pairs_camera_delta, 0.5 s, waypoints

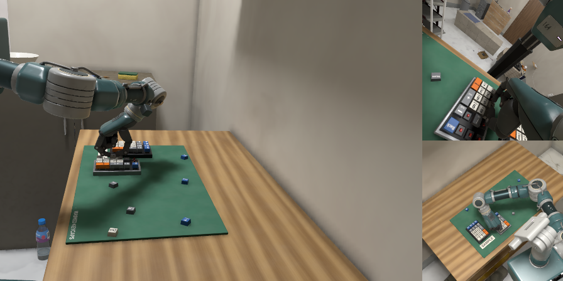R -292 50 1128, -9 95 31, -97 -1 -24, 4, tips 18 33 106, 18 60 108, 7 45 65, -10 42 58, -22 42 52. Base. Camera 463, 9 -94 -32

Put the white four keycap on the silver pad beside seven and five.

position x=+0 y=+0 z=+0 grip=+1 thumb thumb_x=+0 thumb_y=-1 thumb_z=+0 index index_x=+0 index_y=+1 index_z=+0 middle middle_x=+0 middle_y=+0 middle_z=+0 ring ring_x=+0 ring_y=-1 ring_z=+1 little little_x=+1 little_y=-1 little_z=+0 | base forward=+0 left=+0 turn_left=+0.0
